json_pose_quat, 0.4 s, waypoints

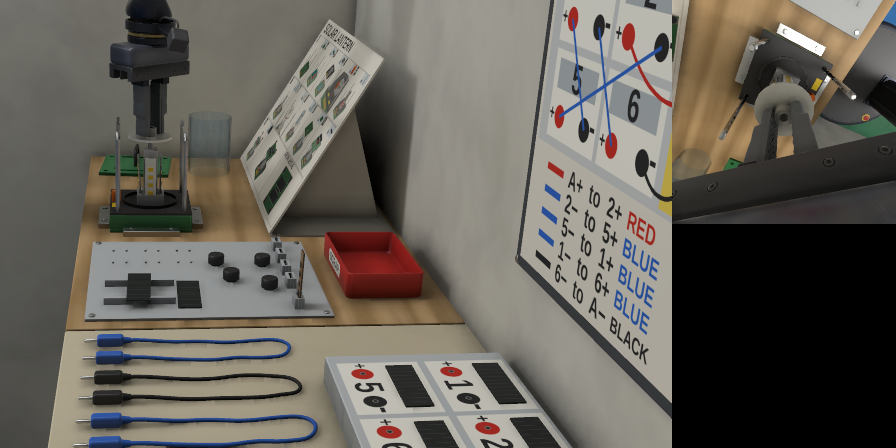R 439 24 943, 1 0 -100, -74 -68 0, 17. Base. Camera 425 -1413 1283, 19 93 -31, 98 -18 7
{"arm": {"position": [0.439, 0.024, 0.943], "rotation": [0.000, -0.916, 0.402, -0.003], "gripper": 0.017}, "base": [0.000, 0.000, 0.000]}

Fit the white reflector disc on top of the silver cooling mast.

{"arm": {"position": [0.440, 0.025, 0.935], "gripper": 0.000}}
